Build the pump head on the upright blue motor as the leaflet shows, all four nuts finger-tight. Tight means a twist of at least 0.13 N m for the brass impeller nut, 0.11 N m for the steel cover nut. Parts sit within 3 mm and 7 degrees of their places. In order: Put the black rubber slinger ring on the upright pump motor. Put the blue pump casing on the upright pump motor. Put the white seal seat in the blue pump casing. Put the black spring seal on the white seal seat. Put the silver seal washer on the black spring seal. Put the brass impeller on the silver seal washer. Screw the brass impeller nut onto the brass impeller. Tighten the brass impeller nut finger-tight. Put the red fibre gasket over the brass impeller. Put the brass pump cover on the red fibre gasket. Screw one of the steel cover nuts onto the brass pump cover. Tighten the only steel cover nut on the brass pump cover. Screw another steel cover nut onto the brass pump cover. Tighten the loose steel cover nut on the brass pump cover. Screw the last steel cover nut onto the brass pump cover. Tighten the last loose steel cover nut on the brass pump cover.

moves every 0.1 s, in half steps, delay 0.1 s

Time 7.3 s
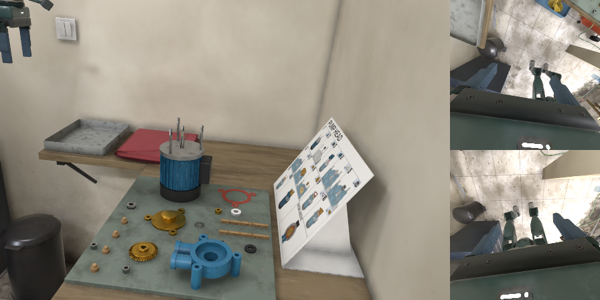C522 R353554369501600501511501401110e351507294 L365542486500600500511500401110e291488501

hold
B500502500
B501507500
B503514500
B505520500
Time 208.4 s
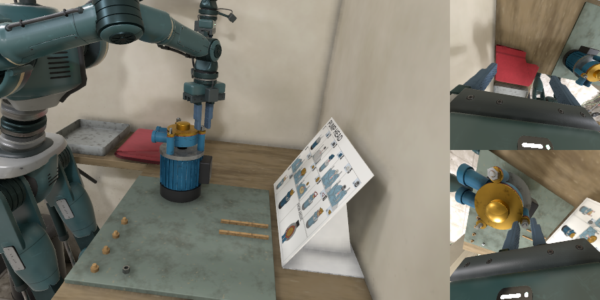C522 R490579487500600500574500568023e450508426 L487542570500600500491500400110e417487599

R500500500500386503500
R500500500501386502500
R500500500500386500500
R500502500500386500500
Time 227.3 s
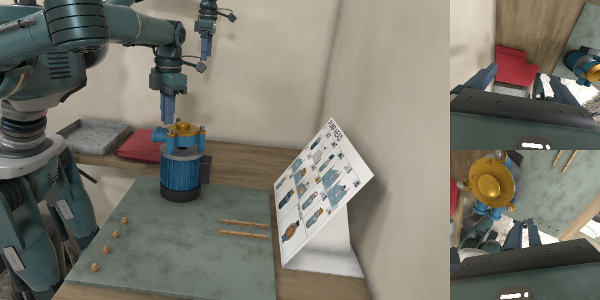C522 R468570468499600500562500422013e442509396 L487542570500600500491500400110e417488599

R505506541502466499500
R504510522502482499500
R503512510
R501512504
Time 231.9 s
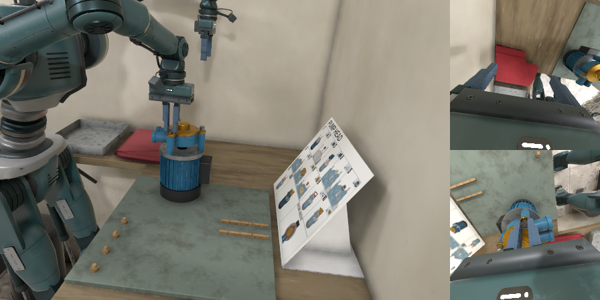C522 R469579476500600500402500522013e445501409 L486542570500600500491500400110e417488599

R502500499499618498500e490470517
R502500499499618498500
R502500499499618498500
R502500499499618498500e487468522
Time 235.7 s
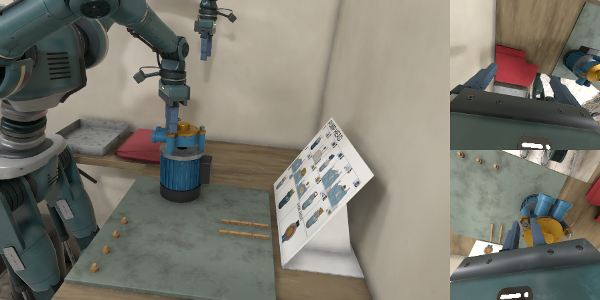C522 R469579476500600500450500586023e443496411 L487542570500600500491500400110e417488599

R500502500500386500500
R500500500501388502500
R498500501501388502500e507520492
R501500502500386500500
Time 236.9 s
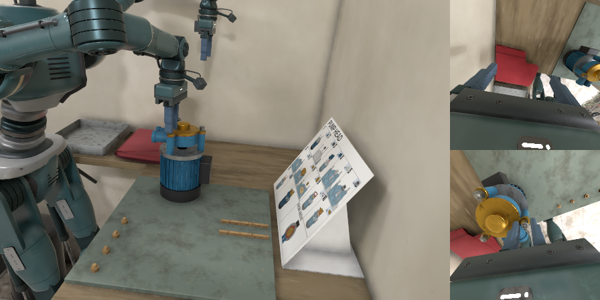C522 R469579476500600500485500401023e447511405 L486542570500600500491500400110e417488599

R500500500500396500500
R498500501500408500486
R500500500498440501500
R500500500498476501500
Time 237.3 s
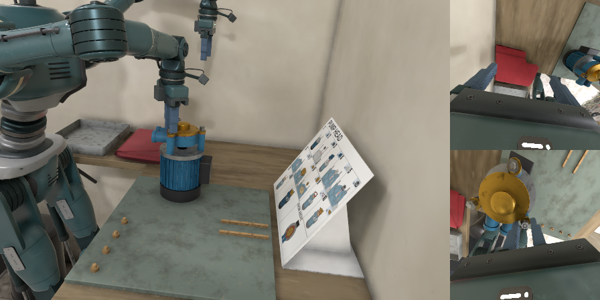C522 R469579476500600500550500414023e448514405 L487542570500600500491500400110e417488599

hold
R500500500500502500500
R500500500500538500494
R500500500500584500500e497486502
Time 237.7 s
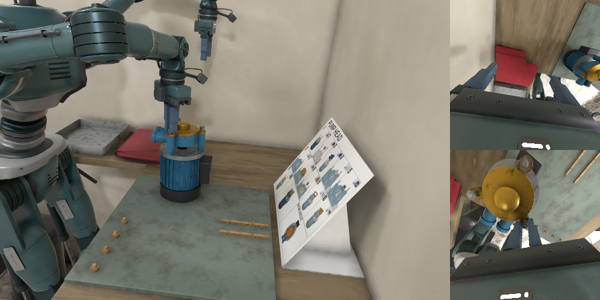C522 R469579476500600499565500424014e448515405 L487542570500600500491500400110e417488599

R500500500500610500500
R500500500499616498500
R500500500499618498500e496480505
R500500500499618498500
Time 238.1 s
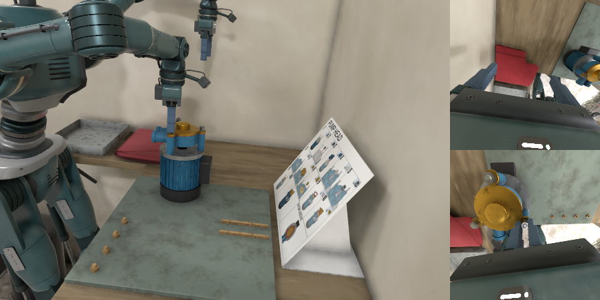C522 R469579476499600500501500400013e447512405 L487542570500600500491500400110e417488599

R500500500499616498500
R502500499499618498500e495478506
R502500499499618498500
R502500499499616498500
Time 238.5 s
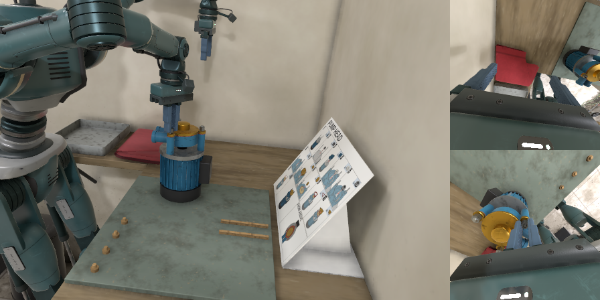C522 R469579476499600500425500434013e446508406 L487542570500600500491500400110e417488599

R502500499499616498500e493474510
R502500499499618498500
R502500499499618498500
R502500499499618498500
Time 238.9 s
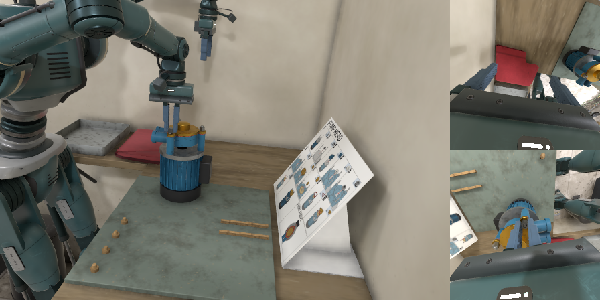C522 R469579476500600501401499512013e445503408 L486542570500600500491500400110e417488599

R502500499497618500500e490468517
R502500499497616500500
R502500499497616500500
R502500499499618498500
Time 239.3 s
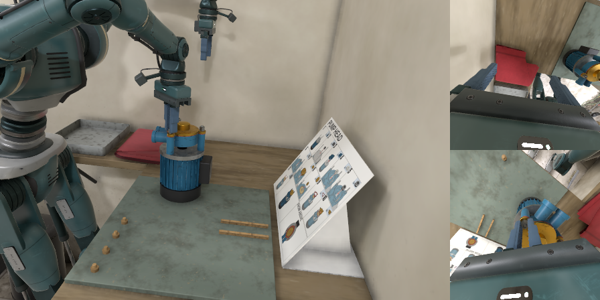C522 R469579476500600501443499582013e443497411 L486542570500600500491500400110e417488599

R502500499499618498500
R502500499497618500500e484464529
R502498499497618500500
R502498499497618500500
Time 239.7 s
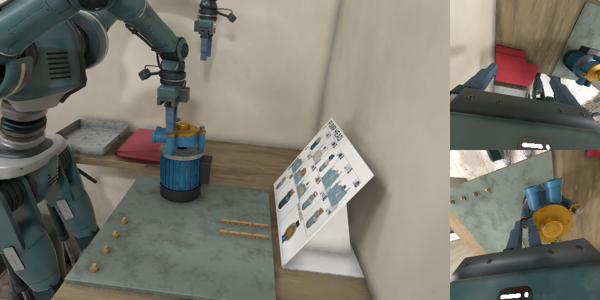C522 R469580476500600501524499597013e441491415 L486542570500600500491500400110e417488599

R502498499499618498500
R503498498499618498500
R503498498497608500500
R503498498497592500500
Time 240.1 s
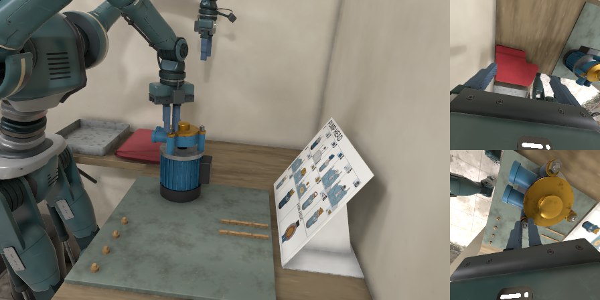C522 R469580476500600501589500545013e437485421 L486542570500600500491500400110e417488599

R503498498499560498500
R503498498499526498500
hold
hold
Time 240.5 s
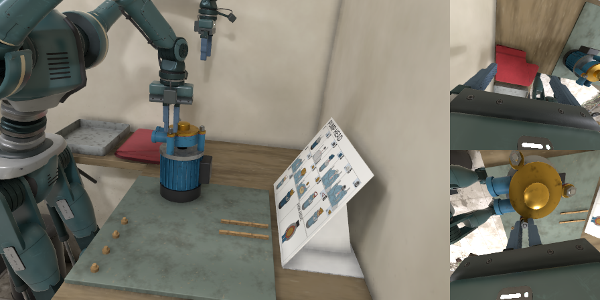C522 R469580476500600500600500501013e435481425 L486542570500600500491500400110e417488599

R500500500500500500500
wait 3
R500500500500498500510
hold
hold
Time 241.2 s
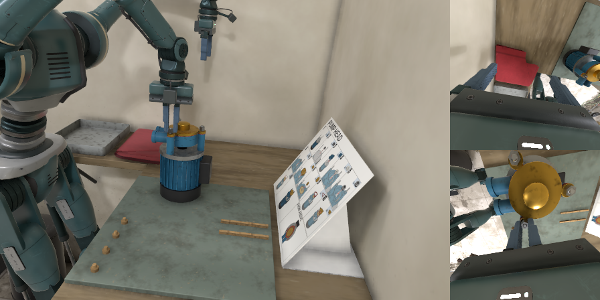C522 R469580476500600500600500501016e435481425 L487542570500600500491500400110e417488599

hold
R500500500500490500500
R502500499497450500500
R502498499498410501500
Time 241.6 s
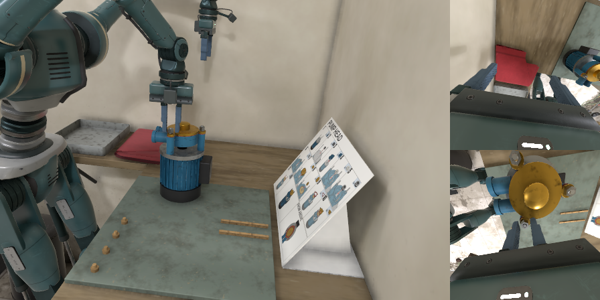C522 R469580476500600500600500504023e435481425 L487542570500600500491500400110e417488599

R502498499500390500500
R502500499501388502500
R500502500500386500500
R498500501500388500500
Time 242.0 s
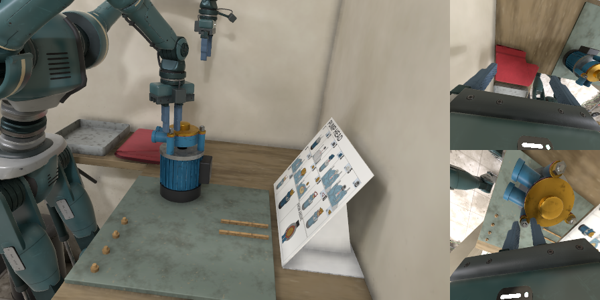C522 R469579476500600500572500569023e439487419 L487542570500600500491500400110e417488599

R498500501500386500500
R500500500501386502500
R500502500501388502500e511528482
R500502500501386502500
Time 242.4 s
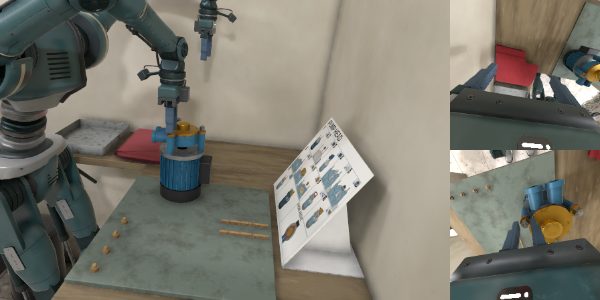C522 R469579476501600500510500600023e442494413 L487542570500600500491500400110e417488599

R498500501500386500500
R500500500500388500500
R500500500500386500500
R500500500501386502500e507522490
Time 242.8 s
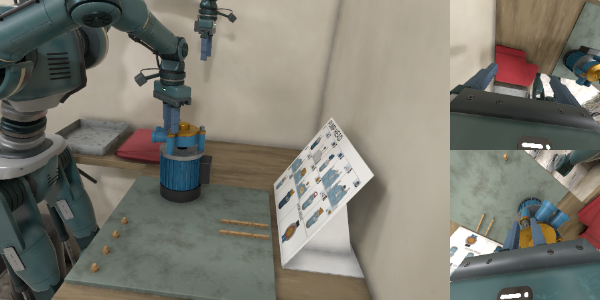C522 R469579476500600500426500568023e444500410 L487542570500600500491500400110e417488599

R500500500501388502500
R498500501500388500500
R500502500500386500500
R500500500500386500500e506520495
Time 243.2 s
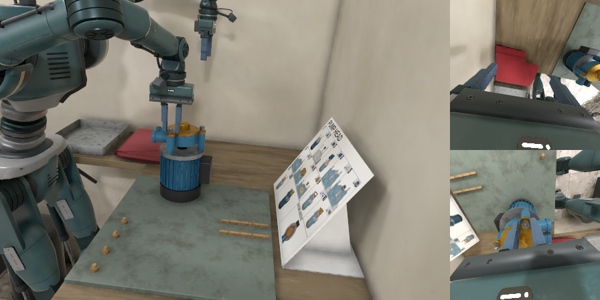C522 R469579476500600500400500492023e446505407 L487542570500600500491500400110e417488599

R500500500501388502500
R498500501500386503500
R500502500500386500500e504518495
R500500500500386500500
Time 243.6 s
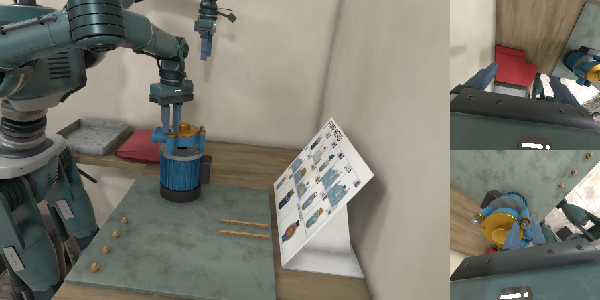C522 R469579476499600500438500422023e447510406 L486542570500600500491500400110e417488599

R500500500500386500500
R500500500501390502500
R500500500501398502500e502510499
R500500500500416500486
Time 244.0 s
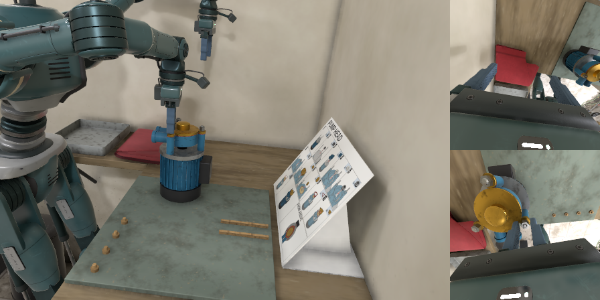C522 R469580476500600500514500401023e448514405 L486542570500600500491500400110e417488599

R500500500500452500500
R500500500500482500500
hold
R500500500500510500500
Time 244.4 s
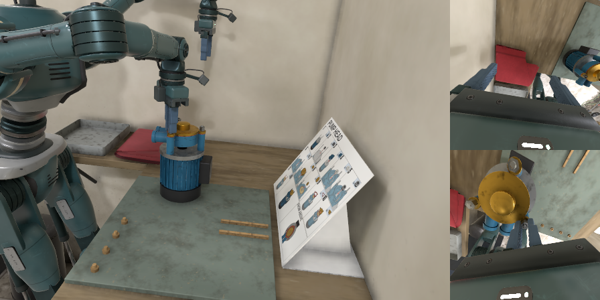C522 R469579476500600500552500414014e448514405 L486542570500600500491500400110e417488599

R500500500500552500494
R500500500500592500500
R500500500499610498500
R500500500499614498500e497478510
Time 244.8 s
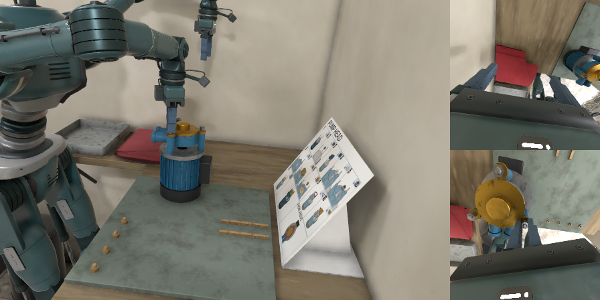C522 R469580476500600500520500402013e448514405 L487542570500600500491500400110e417488599

R500500500500614500500
R500500500500612500500
R500500500499612498500
R500500500499608498500e496478508
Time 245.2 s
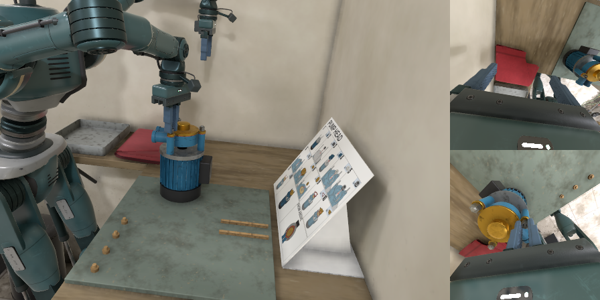C522 R469580476500600501443500418013e447510406 L487542570500600500491500400110e417488599

R502500499500580500500
R502500499500554500500
R502500499499540498500
R502500499497538500500
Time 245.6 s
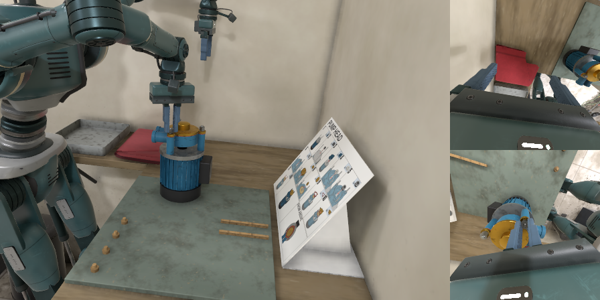C522 R469580476500600501406500465013e446507406 L486542570500600500491500400110e417488599

R502500499500538500500
R502500499500544500500
R502500499500570500500e494480509
R502500499499596498500
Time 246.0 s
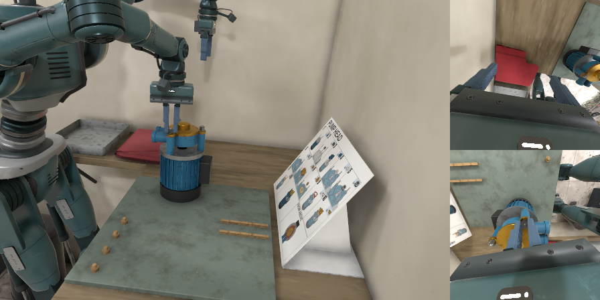C522 R469580476500600501400500494013e446506407 L486542570500600500491500400110e417488599

R502500499499610498500
R502500499499614498500
R502500499499614498500e490470517
R502500499499614498500
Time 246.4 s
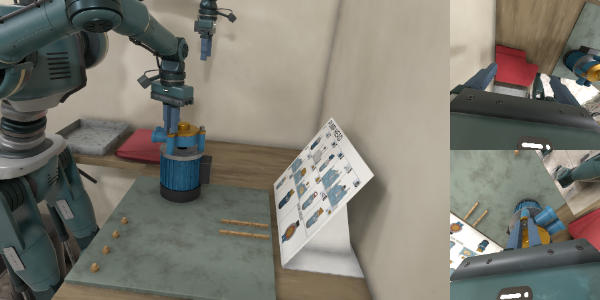C522 R469580476500600501423500563013e444501409 L486542570500600500491500400110e417488599

R502500499499614498500
R502498499499614498500
R502498499499612498500e488468524
R502498499497614500500
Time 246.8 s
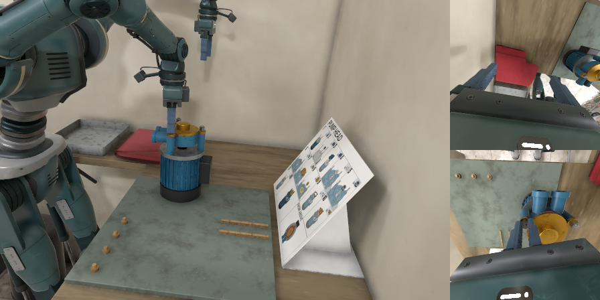C522 R469580476500600501493499600013e442495412 L486542570500600500491500400110e417488599

R502498499497612500500
R503498498499606498500
R503498498499582498500
R503498498499554498500
